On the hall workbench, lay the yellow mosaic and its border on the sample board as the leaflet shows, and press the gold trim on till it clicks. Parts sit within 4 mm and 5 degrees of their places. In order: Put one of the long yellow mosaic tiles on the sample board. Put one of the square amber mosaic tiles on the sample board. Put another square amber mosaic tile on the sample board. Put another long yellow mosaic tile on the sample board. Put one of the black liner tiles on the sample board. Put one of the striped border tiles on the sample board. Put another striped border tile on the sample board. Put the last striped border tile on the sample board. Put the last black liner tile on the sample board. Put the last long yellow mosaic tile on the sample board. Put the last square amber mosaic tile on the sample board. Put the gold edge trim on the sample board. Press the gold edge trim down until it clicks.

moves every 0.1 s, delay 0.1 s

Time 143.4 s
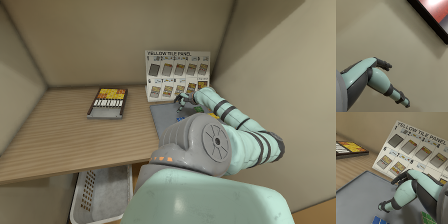C542 R528624403459591500478490597039t512504605i513574606m505537562e583585314 L412604180436483575570525566081t513510603i518411604m503411605e524615142 E422541

R548504499498499495500
R548505499498499495500
R548505499498499495500
R549505499498499495500
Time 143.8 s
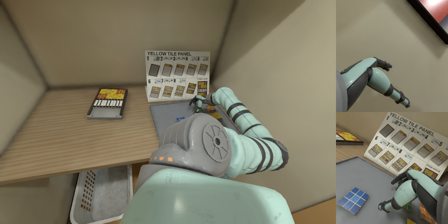C542 R551626403465593496475494597039t512504605i513574606m505537562e584586310 L412605180436483575571525566081t513510603i518411604m503411605e524615142 E422541

R548505499499498495500
R543505499499498495500
R537505500498499496500
R528503500499500497500
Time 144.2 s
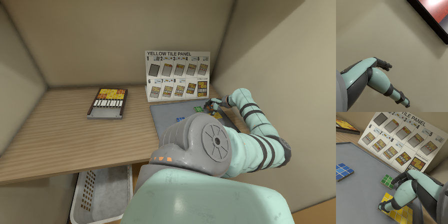C542 R573629402471595493471498596039t512504605i513574606m505537562e584583312 L412604180436483575571525566081t513510603i518411604m503411605e524615142 E422541

R518501499500500497500
R509500499
hold
hold
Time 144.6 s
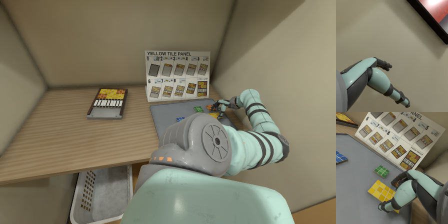C542 R582630402474596492471500596039t512504605i513574606m505537562e584583314 L411604180436483575571525566081t513510603i518411604m503411605e524615142 E422541

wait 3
R498498500
hold
hold
R498498499
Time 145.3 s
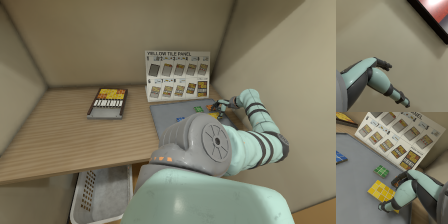C542 R582630402474596492471500596039t512504605i513574606m505537562e584582314 L412604180436483575571525566081t513510603i518411604m503411605e524615142 E422541

hold
hold
R500504503
R500510505
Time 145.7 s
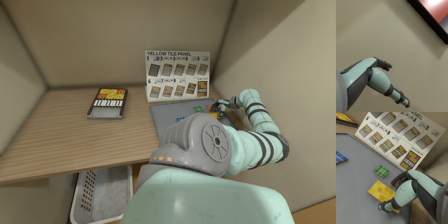C542 R582631402474596492471500596039t512504605i513574606m505537562e584582314 L412604180436483575571525566081t513510603i518411604m503411605e524615143 E422541

R500512504
R500511503500500500500
R500509501
R499506500500500500500
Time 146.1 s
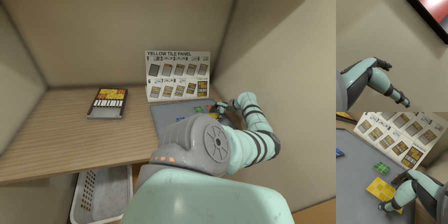C542 R582636404473596492471500596039t512504605i513574606m505537562e581585317 L412604180436483575571525566081t513510603i518411604m503411605e524615142 E422541

R499502499
hold
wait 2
Rt501504500i500496500
Rt501509500i500491500
